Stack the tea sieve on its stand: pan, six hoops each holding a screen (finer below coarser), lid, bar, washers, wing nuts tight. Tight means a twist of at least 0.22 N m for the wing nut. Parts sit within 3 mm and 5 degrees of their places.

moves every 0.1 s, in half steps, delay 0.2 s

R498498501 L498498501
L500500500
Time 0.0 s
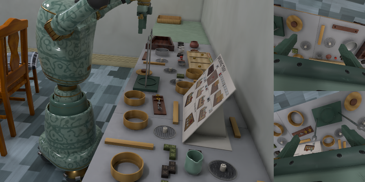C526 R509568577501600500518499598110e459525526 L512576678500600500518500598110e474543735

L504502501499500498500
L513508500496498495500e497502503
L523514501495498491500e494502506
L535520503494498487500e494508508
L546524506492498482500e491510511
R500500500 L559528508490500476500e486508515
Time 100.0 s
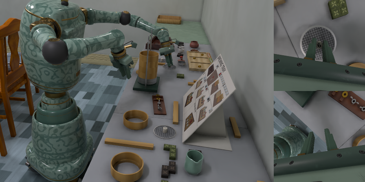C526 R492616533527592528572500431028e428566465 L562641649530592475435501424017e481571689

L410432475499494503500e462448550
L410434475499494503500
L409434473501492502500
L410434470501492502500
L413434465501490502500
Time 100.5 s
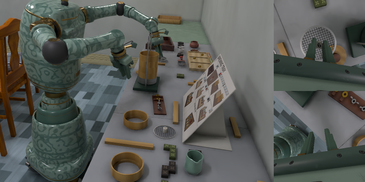C526 R492616533527592528572500431028e428566465 L541624643532592476439500421017e471558703

L414436461501490502500
L416438456500490500500
L421438450500490500500
L426438440501490502500
L432444427501490502500
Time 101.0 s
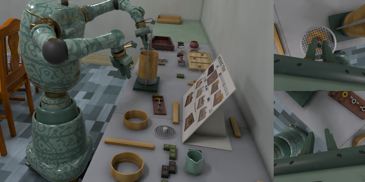C526 R492616533527592528572500431028e428566465 L519607633534592479446500416017e466549707

L443450415500490500500e529448434
L461460405500492500500e534448417
L479470397500492500500
L501480401500492500500
L523492410500494500500
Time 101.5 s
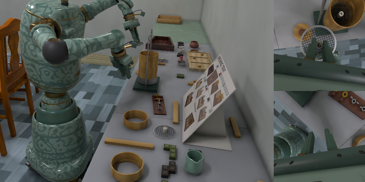C526 R492616533527592528572500431028e429566465 L503593613535592482454500411017e471537693

L550506427497494499500
L568516444497494499500
L565520462
L553516474499498498500
L530508490
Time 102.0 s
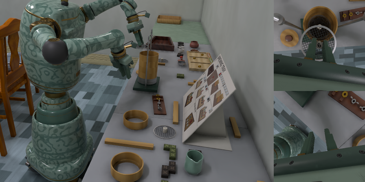C526 R492616533527592528572500431028e428566465 L512593591535592485460500408017e480535670

L510502499
hold
hold
L513508500
L525518498
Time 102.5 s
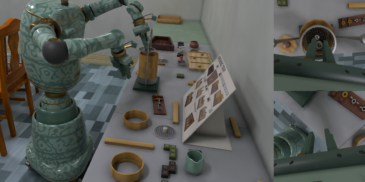C526 R492616533527592528572500431028e428566465 L519595588536592485461500408017e482537666

L521526500
L508528499
L502530499
L500534500
L498534501498500501500
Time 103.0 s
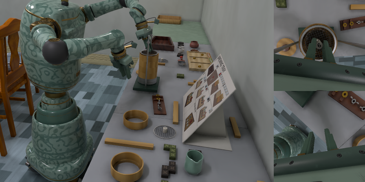C526 R492616533527592528572500431028e428566465 L523600588536592485461500408017e483540665

L498528501
L498516501
hold
hold
R500504481500496500492 L498500501502500499511
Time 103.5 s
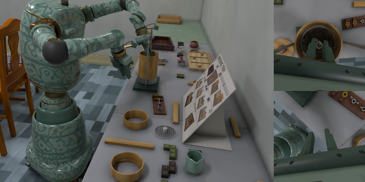C526 R492616533527592528572500431028e428566465 L523608588536592484461499408017e485545665

R503508457500490500500 L498496501
R504514429500480500500 L498476501
R503518411500472500500 L498456501
R500520403500466500500 L493450504
R496522404500464500500 L485456513
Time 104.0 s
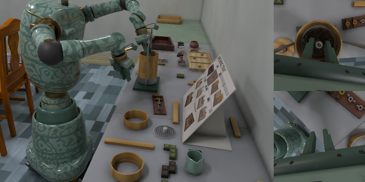C526 R493618525525592530577500437020e424567463 L522606588536592485461500408028e485544665

R495524407500464500500 L463464535
R495528407500464500500 L445474556500502500500
R496534409500466500500 L446488574
R496540415500468500500 L462500584500504500500
R497538434500476500500 L489516594501504502500e468512588
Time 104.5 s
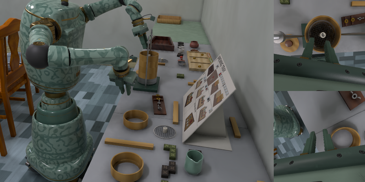C526 R492624500514592537593500464020e416569460 L516596594536592484460500408028e481537673

R500530456497486499500 L515528598501506502500e466524589
R501516479497494499500 L537536595501506502500e470536577
L550542589501506502500e474538563
L562544581501504502500
R498498501 L570544574500504500500
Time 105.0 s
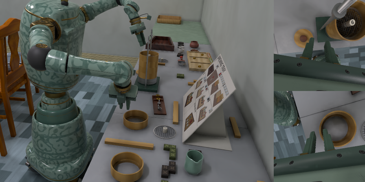C526 R492633484507592538598500481020e417571460 L515600618536592483456500410028e472542696

L576548566500504500500
L577544555500504500500
L564536542
L545524529501502497500
L523512513
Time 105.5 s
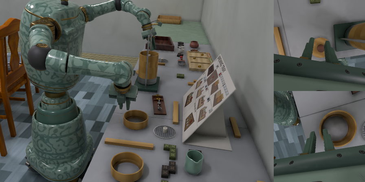C526 R492633484507592538598500481020e417570460 L533613637534592481453499412028e470551703

hold
hold
hold
hold
R498514501
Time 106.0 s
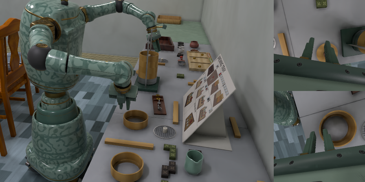C526 R492633484507592538598500481020e417570460 L539616641534592481452500412028e471554702

R498532501
R498546501
R498550501
R498542501
R498528501
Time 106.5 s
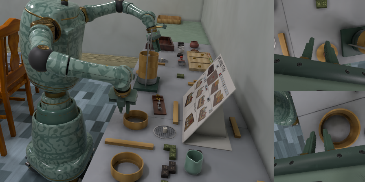C526 R492639485507592538598500481020e418572461 L539616641534592482452500412028e471554702

R498514501
hold
hold
R500498500500500500480
hold
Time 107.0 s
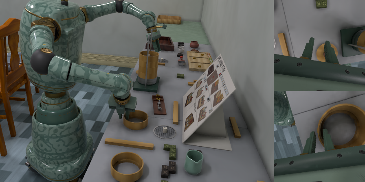C526 R492646485507592538598500481020e418575461 L539616641534592482452500412028e471554702

hold
R497500499
hold
R498500501
hold
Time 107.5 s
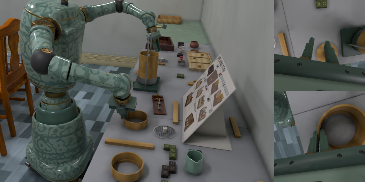C526 R492645485507592538598500481005e418575461 L539616641534592482452500412028e471554702

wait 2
R500480500
R499462503
R497454511
R495454525
R493446549
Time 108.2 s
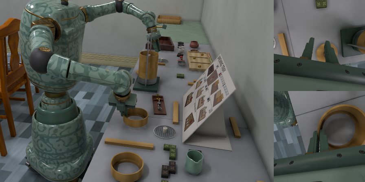C526 R492641485507592538598500481005e418574461 L539616641534592482452500412028e471554702

R489438571500502500500
R488434586500504500500
R485434591500504500500e509478501
R486436593502504499500e511478503
R486438593502504499500e519480506
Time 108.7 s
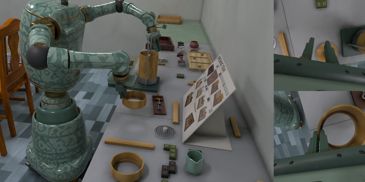C526 R489626501508592537598500479005e416570460 L539616641534592482452500412028e471554702

R487440595501504502500
R487442597500506500500
R490446598502506499500
R490448598502504499500
R490450598500504500500
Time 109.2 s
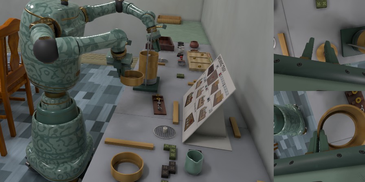C526 R486610526510592537597500474005e422564462 L539616641534592482452500412028e471554702

R490452600500506500500
R492456604502506499500e567472545
R492460604502506499500e567468552
R494462603502506499500
R494464605502506499500
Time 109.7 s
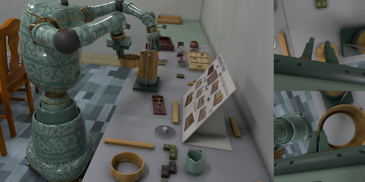C526 R483598553512592536595500470005e438558471 L539616641534592482452500412028e471554702

R499468608500506500500
R506470608500506500500
R519472603502504499500
R530476593502504499500
R546484571501504497500
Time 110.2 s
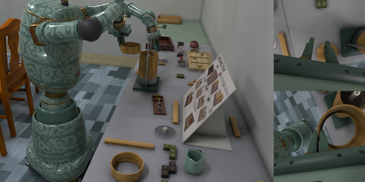C526 R484589581513593536594500465005e456550490 L539616641534592482452500412028e471554702

R562494547501504497500
R580506520501504497500
R590512500
R580514489499504498500
R560510489
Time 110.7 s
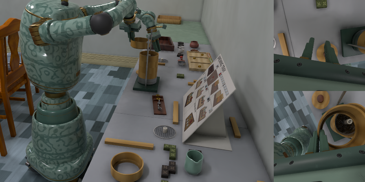C526 R499588595514592536592500462005e465548508 L539616641534592482452500412028e471554702

R533504491
R511502494
hold
hold
R501514502
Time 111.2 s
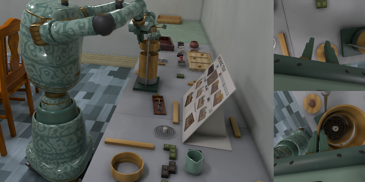C526 R509590594515592535592500460005e466549512 L539616641534592482452500412028e471554702

R501528504
R501532502503500501500
R500526500
R498522501500500500500
R497518499
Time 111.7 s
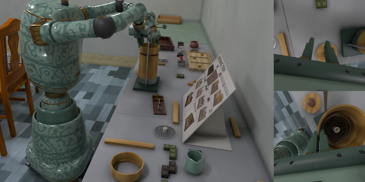C526 R510595594515592536592501460005e467552512 L539616641534592481452500412028e471554702

R497510499
hold
hold
R500502500500500500514
hold
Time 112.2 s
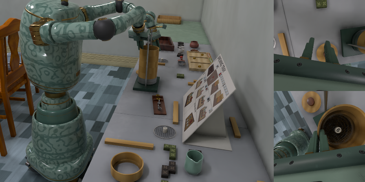C526 R510598594515592536592500460005e467555511 L539616641534592481452500412028e471554702

hold
hold
R498494501
R498478501
R497458499
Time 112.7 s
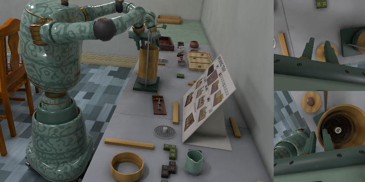C526 R510598594515592536592500460019e467555511 L539616641534592481452500412028e471554702

R496454495500502500500
R493458485
R483470459500508500500
R471476430500512500500
R466486408500516500500
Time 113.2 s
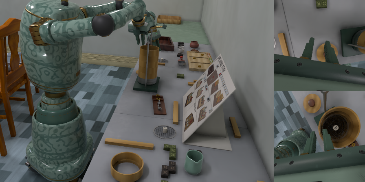C526 R509589592516592536591500459019e466550510 L539616641534592481452500412028e471554702

R471494398500520500518
R486506393499522503500
R502512390499522503500
R517518391499524503500
R526524393498526501500
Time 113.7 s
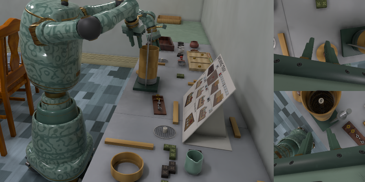C526 R503587567522592533583500444037e455549490 L539616641534592481452500412028e471554702

R536526396500526500500
R541528400500526500500
R544530404498528501500
R546532403497530499500
R546534403499528498500
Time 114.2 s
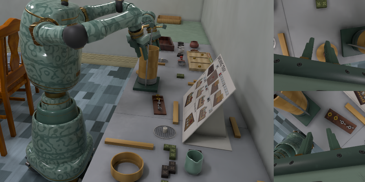C526 R512594539528592527568501427037e445554477 L539616641534592481452500412028e471554703

R544538404500528500500
R541542405498528501500
R537544406497528499500
R535546407499528498500
R533550407499528498500
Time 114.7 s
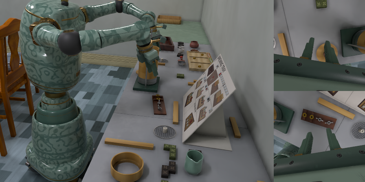C526 R524604514534592519547501412037e441560473 L539616641534592481452500412028e471554703

R529556409497526499500
R525558410497524499500
R523560410499524498500
R522562413499522498500
R521562415500520500500
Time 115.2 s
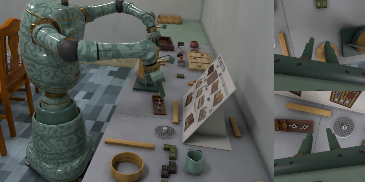C526 R532619489538592510525500403037e440567472 L539616641534592481452500412028e471554702

R518560420500518500500
R514548434499514498500
R510534455497508499500
R506516479497504499500
R503504495
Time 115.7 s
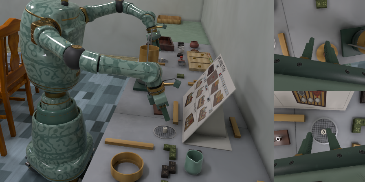C526 R537634468538592504509501400037e444574475 L539616641534592482452500412028e471554703

hold
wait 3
R501498502
hold
hold
hold
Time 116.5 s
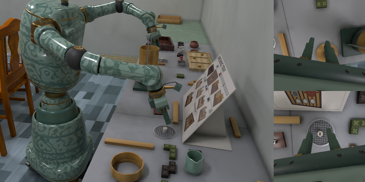C526 R538635467539592503508500400037e445576477 L539616641534592482452500412028e471554702

R498514501
R496530501
R494546502
R496548501
R498542501
R498528501
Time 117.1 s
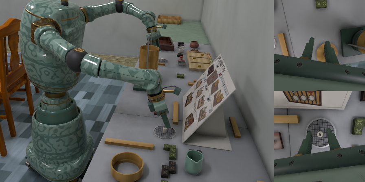C526 R537641467539592503508500400037e445579477 L539616641534592482452500412028e471554702

R498514501
hold
hold
R500498500500500500464
hold
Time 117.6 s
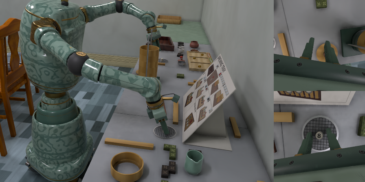C526 R537648467539592503508500400037e446582479 L539616641534592482452500412028e471554702

hold
hold
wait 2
R498480501
R496460501
R492452509
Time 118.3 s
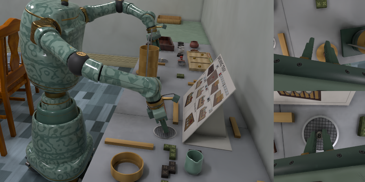C526 R537648467539592503508500400017e446582479 L539616641534592482452500412028e471554702

R483452520
R469444542502502499500
R454434559502504499500
R447428570500504500500e453454465
R444430575501504502500
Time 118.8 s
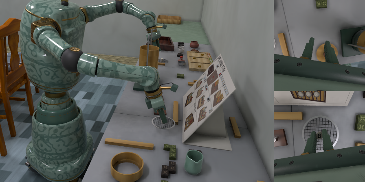C526 R534636472539592503507500400017e440576473 L540616641534592481452500412028e471554702

R445432577
R446434579501504502500
R449434582501504502500
R451436583501506502500
R454440586
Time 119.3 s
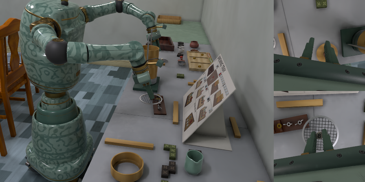C526 R520618491540592501503500400017e430566466 L539616641534592481452500412028e471554702

R456442592501504502500
R459444595501506502500
R462446596500506500500
R465450600500504500500
R470454602501504502500
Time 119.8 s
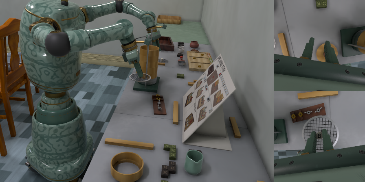C526 R508603514539592499498500400017e432559467 L539616641534592482452500412028e471554702

R475456605501506502500
R476460607500506500500e558454561
R478464608502504499500
R483466609502504499500
R487470609500504500500
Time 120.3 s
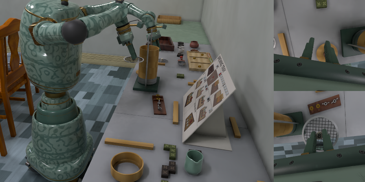C526 R500591541539592497493500400017e445549479 L539616641534592482452500412028e471554702

R494472611500504500500
R502474611500504500500
R512476608502504499500
R528484594502504499500
R546494576
